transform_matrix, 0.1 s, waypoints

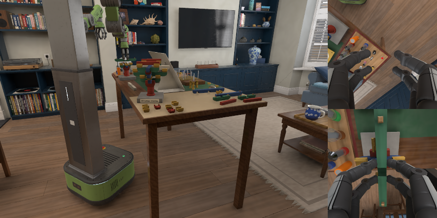R 528 127 1012, 0 -1 -100, -63 -77 1, 13, tips 18 -15 146, 18 14 146, -18 14 146, -18 -15 146. L 557 460 1201, 1 0 -100, -2 100 0, 43, tips 18 29 146, 18 -30 146, -18 -29 147, -18 29 146. Base. Camera -871 -1163 1158, 80 50 -33, 53 -85 -1
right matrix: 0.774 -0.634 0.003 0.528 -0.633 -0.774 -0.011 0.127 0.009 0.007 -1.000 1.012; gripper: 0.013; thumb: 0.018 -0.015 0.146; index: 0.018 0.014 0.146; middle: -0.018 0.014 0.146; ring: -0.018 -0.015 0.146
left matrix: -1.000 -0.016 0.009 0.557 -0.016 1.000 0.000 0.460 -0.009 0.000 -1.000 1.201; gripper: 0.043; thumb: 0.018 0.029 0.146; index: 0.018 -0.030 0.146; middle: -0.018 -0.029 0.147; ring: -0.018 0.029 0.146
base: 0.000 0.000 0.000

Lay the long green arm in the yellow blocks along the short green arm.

right matrix: 0.777 -0.630 0.007 0.531 -0.630 -0.777 -0.012 0.130 0.013 0.005 -1.000 1.001; gripper: 0.001; thumb: 0.018 -0.006 0.143; index: 0.018 0.001 0.141; middle: -0.018 0.001 0.140; ring: -0.018 -0.002 0.141
left matrix: -1.000 -0.009 0.004 0.557 -0.009 1.000 0.003 0.459 -0.005 0.003 -1.000 1.201; gripper: 0.044; thumb: 0.018 0.030 0.146; index: 0.018 -0.031 0.146; middle: -0.018 -0.028 0.146; ring: -0.018 0.028 0.146
